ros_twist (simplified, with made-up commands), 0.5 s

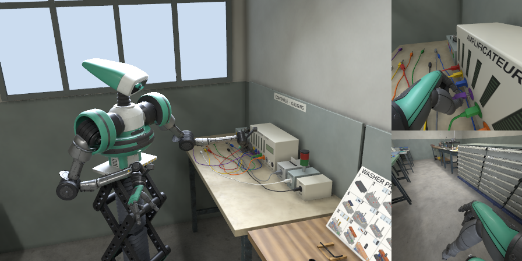R 277 -196 91, 60 0 -80, -1 -100 -1, 72, tips 15 -12 123, 15 106 124, 6 43 74, -10 40 66, -22 39 60. L 353 752 59, 39 42 -82, 74 -67 0, 2, tips 15 -34 124, 16 -57 125, 7 -46 63, -10 -43 56, -22 -42 51. Base. Camera 1146 -1100 850, -53 79 -30, 84 54 -5

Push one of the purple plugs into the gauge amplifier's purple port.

right_twist: {linear: {x: 0.000, y: 0.000, z: 0.000}, angular: {x: 0.00, y: 0.00, z: 0.00}}
right_gripper: {position: 0.071}
right_thumb: {thumb_x: 0.000, thumb_y: 0.000, thumb_z: 0.000}
right_index: {index_x: 0.000, index_y: 0.000, index_z: 0.000}
right_middle: {middle_x: 0.000, middle_y: 0.000, middle_z: 0.000}
right_ring: {ring_x: 0.000, ring_y: 0.000, ring_z: 0.000}
right_little: {little_x: 0.000, little_y: 0.000, little_z: 0.000}
left_twist: {linear: {x: 0.004, y: 0.000, z: -0.001}, angular: {x: 0.00, y: 0.00, z: 0.00}}
left_gripper: {position: 0.000}
left_thumb: {thumb_x: 0.000, thumb_y: 0.000, thumb_z: 0.000}
left_index: {index_x: 0.000, index_y: 0.000, index_z: 0.000}
left_middle: {middle_x: 0.000, middle_y: 0.000, middle_z: 0.000}
left_ring: {ring_x: 0.000, ring_y: 0.000, ring_z: 0.000}
left_little: {little_x: 0.000, little_y: 0.000, little_z: 0.000}
cmd_vel: {linear: {x: 0.000, y: 0.000}, angular: {z: 0.000}}
